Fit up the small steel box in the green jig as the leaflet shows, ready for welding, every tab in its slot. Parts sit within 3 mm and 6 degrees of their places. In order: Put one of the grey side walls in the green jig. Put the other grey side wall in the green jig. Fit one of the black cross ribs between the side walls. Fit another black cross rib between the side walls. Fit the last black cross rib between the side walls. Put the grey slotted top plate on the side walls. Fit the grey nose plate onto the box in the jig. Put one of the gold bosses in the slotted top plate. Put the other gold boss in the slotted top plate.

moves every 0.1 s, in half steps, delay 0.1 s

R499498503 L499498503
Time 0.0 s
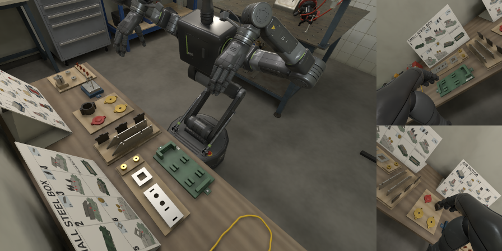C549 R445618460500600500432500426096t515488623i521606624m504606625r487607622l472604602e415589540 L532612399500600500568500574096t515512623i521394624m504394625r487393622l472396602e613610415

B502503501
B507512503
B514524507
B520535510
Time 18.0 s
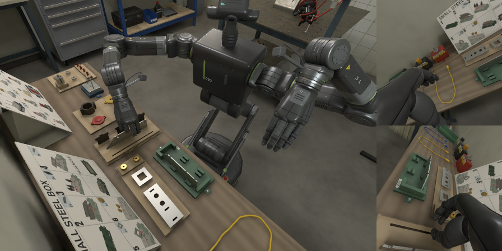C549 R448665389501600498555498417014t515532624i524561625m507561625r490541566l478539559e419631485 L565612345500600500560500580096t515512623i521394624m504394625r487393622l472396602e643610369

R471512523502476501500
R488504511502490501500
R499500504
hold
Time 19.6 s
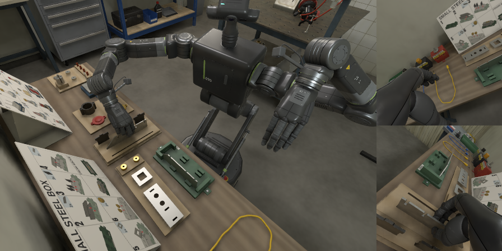C549 R442676393500600500568500427004t515536624i524556626m507556626r490541566l478539559e419635486 L565612345500600500560500580096t515512623i521394624m504394625r487393622l472396602e643610369

Rt500504500i500494500m500495500
Rt500501499i499498499m500499499
R500496502t501507497i498497498m499498498r500500499l501500499
R500490502t502512496i498495497m499496497r500500497l501500497
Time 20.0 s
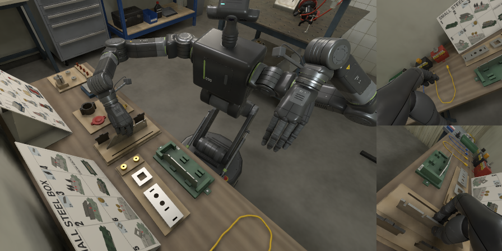C549 R442676393500600500568500426001t515536624i524552626m506553625r490541565l479539559e419635486 L565612345500600500560500580096t515512623i521394624m504394625r487393622l472396602e643610369

R500472502t502516494i499495497m499494497
R502446501498502500500i499496497m500495498r500500497
R510420498498506500500t502516495i499494497m500494498r500500497l501501497
R522408491500514500500e502456489
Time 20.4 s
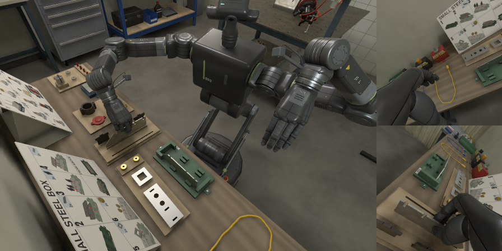C549 R443667393500600499566500425000t515538624i524552626m506553625r490540562l479539556e419632485 L564612345500600500560500580096t515512623i521394624m504394625r487393622l472396602e643610369

R550430476500532498500r500500497e503458485
R576466464500550498500m499492496r500501497l500500498e505468476
R594490455500560498500e508468463
R601494449500566498500e514460445
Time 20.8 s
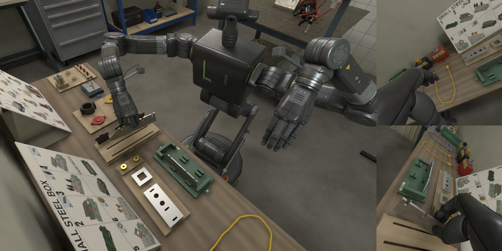C549 R457658386501600500540499408000t515539624i525552626m506553626r490541558l479540553e420624480 L565612345500600500560500580096t515512623i521394624m504394625r487393622l472396602e643610369

R605496448497570497500r500501498l500501499e525458422
R605496450495570497500e536456407
R607496450495570497500e552454389
R605494448496570499500r499501499l500501499
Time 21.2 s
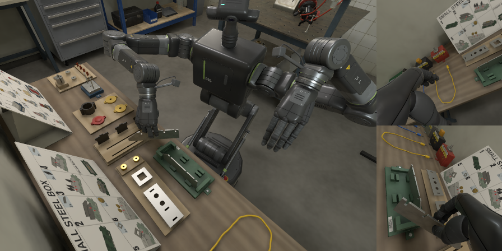C549 R479659375502600497492497400000t515538624i525552626m506553626r490542557l479541552e428615461 L565612345500600500560500580096t515512623i521394624m504394625r487393622l472396602e643610369

R605494448496570499500
R603496451496570499500
R594506455496564499500
R578516463496554501500e606492411
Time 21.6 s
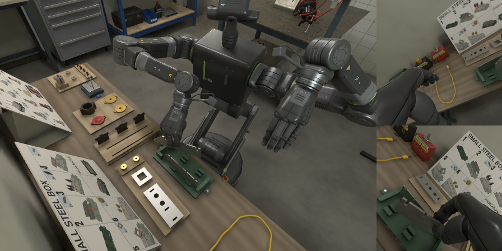C549 R500659364500600494446495416000t515538624i525552626m506553626r490543556l478541551e449609435 L565612345500600500560500580096t515512623i521394624m504394625r487393622l472396602e643610369

R552526477498536500500e578502440
R526528490498520500500e545508467
R506518499
hold
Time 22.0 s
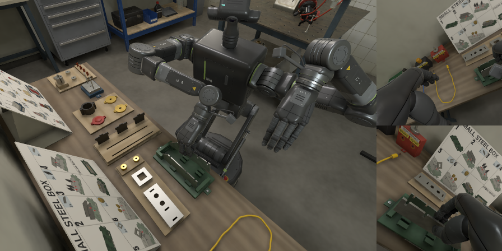C549 R507665360498600493432494427000t515538624i525552626m506553626r490543556l478541551e459610427 L565612345500600500560500580096t515512623i521394624m504394625r487393622l472396602e643609369

hold
hold
hold
hold
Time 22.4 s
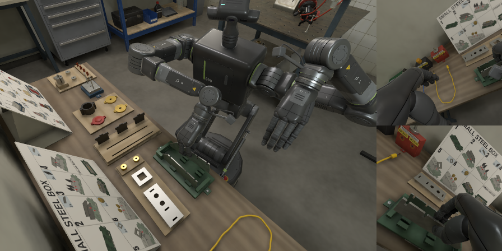C549 R507665360498600493432494427000t515538624i525552626m506553626r490543556l478541551e459610427 L565612345500600500560500580096t515512623i521394624m504394625r487393622l472396602e643610369

R500502502500502502500
R500506502501502504500e510516489
R501512504503504505500e509526487
R499516504501506506500e509528487
